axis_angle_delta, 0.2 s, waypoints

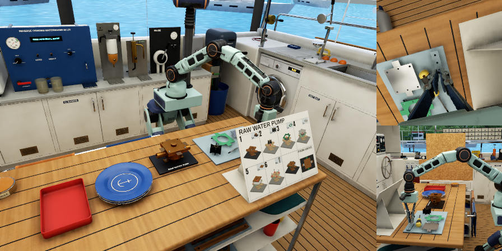R 626 202 59, 1 0 -100, 100 1 1, 8. Base. Camera 1385 -662 745, -75 43 -50, 47 88 5

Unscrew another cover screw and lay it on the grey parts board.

position: 0.0 0.0 -0.2; rotation: 0.17 -0.75 0.64 0.2; gripper: 0.0
base: 0.0 0.0 0.0
